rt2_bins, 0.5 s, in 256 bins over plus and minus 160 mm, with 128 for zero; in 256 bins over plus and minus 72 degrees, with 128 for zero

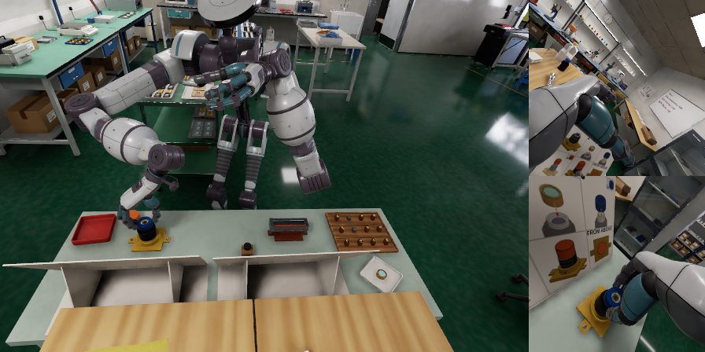R 728 -90 103, 0 1 -100, 63 -78 0, 44, tips 21 21 153, 30 86 155, 6 85 154. L 659 142 578, 58 -80 -16, -81 -58 -6, 119, tips 21 13 152, 30 -130 154, 6 -130 154. Camera 1249 416 826, -77 -15 -62, -24 97 7

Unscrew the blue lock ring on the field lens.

0 128 129 127 129 128 203 201 128 140 127 128 122 126 128 124 127 128 128 128 128 128 128 0 128 128 128 128 128 128 128 128 128
